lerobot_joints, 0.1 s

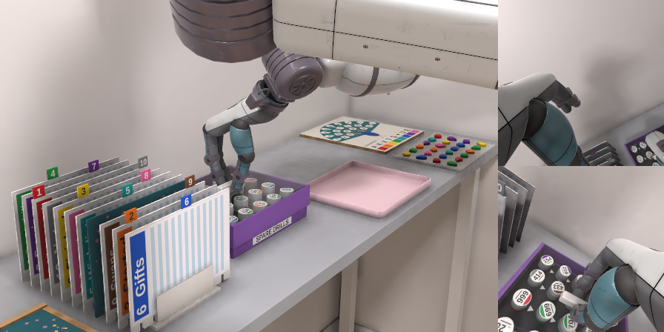R joints 105 33 -87 94 43 -72 72, 848 -57 887, 2 0 -100, 100 -6 2, 9, tips 21 40 153, 30 69 155, 6 71 154. L joints 122 24 -55 85 58 -105 47, 831 66 1325, 0 0 -100, -100 0 0, 119, tips 22 14 152, 30 -130 154, 6 -130 154. Torso joints 430. Camera 145 890 1325, 54 -78 -33, -82 -57 0
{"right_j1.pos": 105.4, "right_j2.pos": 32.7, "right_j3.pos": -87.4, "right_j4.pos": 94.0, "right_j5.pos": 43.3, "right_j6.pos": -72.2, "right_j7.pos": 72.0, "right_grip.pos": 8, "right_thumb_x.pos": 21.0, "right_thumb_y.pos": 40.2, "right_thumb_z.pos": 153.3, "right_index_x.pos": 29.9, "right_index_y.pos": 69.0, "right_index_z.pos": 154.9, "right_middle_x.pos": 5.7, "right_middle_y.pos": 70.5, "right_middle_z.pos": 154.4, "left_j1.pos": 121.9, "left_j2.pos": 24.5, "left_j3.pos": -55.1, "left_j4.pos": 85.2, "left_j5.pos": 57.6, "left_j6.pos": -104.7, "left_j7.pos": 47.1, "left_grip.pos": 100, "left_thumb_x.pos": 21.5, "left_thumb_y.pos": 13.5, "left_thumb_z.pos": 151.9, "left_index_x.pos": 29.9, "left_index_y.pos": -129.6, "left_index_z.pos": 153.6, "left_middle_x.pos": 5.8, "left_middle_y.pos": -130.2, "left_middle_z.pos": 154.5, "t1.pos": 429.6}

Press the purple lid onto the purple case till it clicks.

{"right_j1.pos": 104.9, "right_j2.pos": 32.6, "right_j3.pos": -87.5, "right_j4.pos": 93.6, "right_j5.pos": 42.9, "right_j6.pos": -71.7, "right_j7.pos": 72.0, "right_grip.pos": 0, "right_thumb_x.pos": 22.6, "right_thumb_y.pos": 55.1, "right_thumb_z.pos": 149.2, "right_index_x.pos": 29.9, "right_index_y.pos": 57.8, "right_index_z.pos": 151.0, "right_middle_x.pos": 5.9, "right_middle_y.pos": 66.1, "right_middle_z.pos": 152.5, "left_j1.pos": 121.9, "left_j2.pos": 24.4, "left_j3.pos": -55.1, "left_j4.pos": 85.0, "left_j5.pos": 57.6, "left_j6.pos": -104.6, "left_j7.pos": 47.0, "left_grip.pos": 100, "left_thumb_x.pos": 21.5, "left_thumb_y.pos": 13.5, "left_thumb_z.pos": 151.9, "left_index_x.pos": 29.9, "left_index_y.pos": -129.6, "left_index_z.pos": 153.6, "left_middle_x.pos": 5.8, "left_middle_y.pos": -130.2, "left_middle_z.pos": 154.5, "t1.pos": 429.6}
